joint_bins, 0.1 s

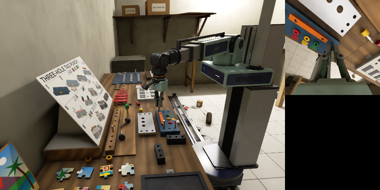R joints -33 87 56 61 0 -87 -8, 535 309 76, 0 0 -100, 64 -76 0, 6. Torso joints 687. Base. Camera 648 1079 443, -3 -93 -37, -100 5 -3

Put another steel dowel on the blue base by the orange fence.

128 127 128 128 128 129 128 0 128 128 128 128
